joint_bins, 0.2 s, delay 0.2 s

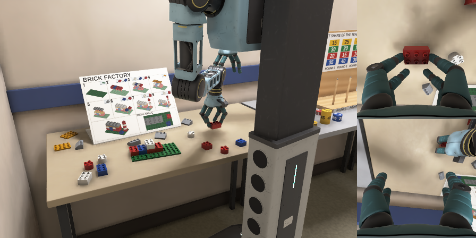R joints 42 54 -56 127 -115 100 153, 367 -188 256, 0 0 -100, 0 100 0, 112, tips 19 -66 131, 19 66 131, -19 66 131, -19 -66 131. L joints 7 -1 -58 88 2 -89 -39, 302 -54 56, 8 -1 -100, 12 99 0, 44, tips 18 29 131, 19 -30 131, -19 -23 130, -19 22 130. Torso joints 814. Base. Camera -605 715 510, 79 -51 -35, -55 -84 -2

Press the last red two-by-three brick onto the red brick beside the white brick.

128 128 128 128 128 128 128 255 128 128 128 128 128 128 128 128 128 128 128 128 126 159 128 164 145 122 97 66 128 128 128 128 128 128 128 128 128 128 128 128 128 128 128 128
